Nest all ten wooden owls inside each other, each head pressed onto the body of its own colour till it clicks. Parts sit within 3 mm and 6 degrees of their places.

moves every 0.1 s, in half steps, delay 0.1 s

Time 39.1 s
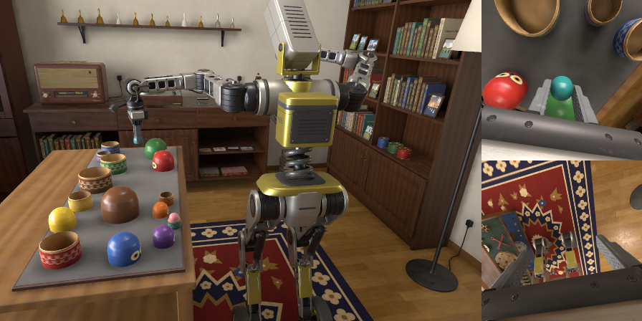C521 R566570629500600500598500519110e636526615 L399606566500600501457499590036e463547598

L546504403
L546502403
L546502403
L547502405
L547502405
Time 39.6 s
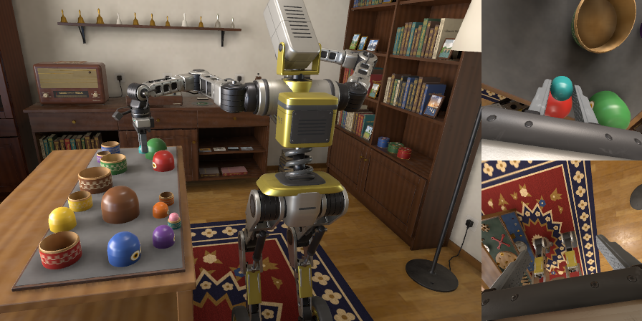C521 R566570629500600500598500519110e636526615 L412606539500600501457499590036e457547595

L547502405
L547502405
L547502405
L547502405
L547502405
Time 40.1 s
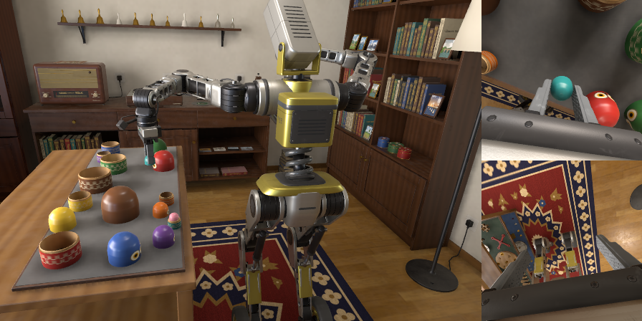C521 R566570630500600500598500519110e636526615 L425607512500600501457499590036e442547582

L547502405
L547502405
L545500405
L547500405
L547502405
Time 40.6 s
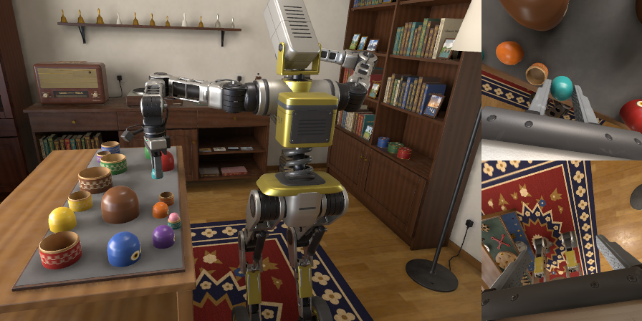C521 R566570629500600500598500519110e636526615 L438607486500600501457499590036e426547556

L547502405
L547502405
L545502407
L544506410
L540514416
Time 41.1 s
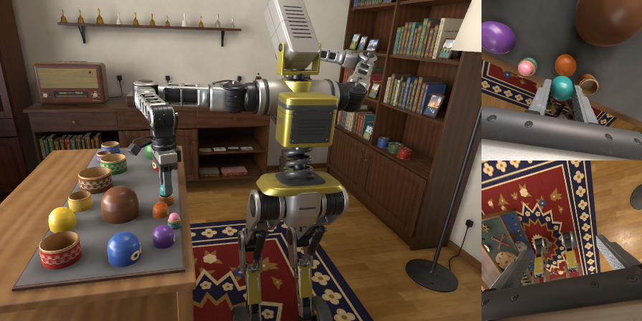C521 R566570629500600500598500519110e636526615 L451608459500600501457499590036e422550525

L530522439
L517526466
L506518487
hold
hold
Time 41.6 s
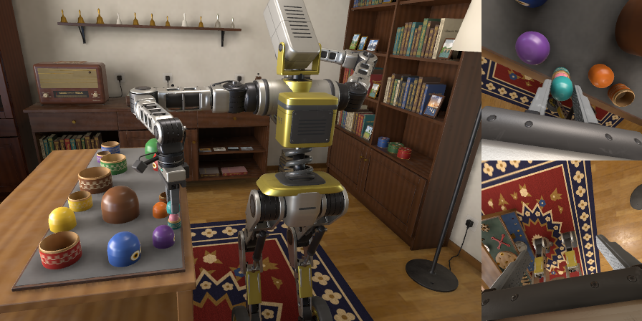C521 R566570629500600500598500519110e636526615 L458613445500600500457500590036e425553509

hold
L500516500
L500530500
L500530500
L500522500
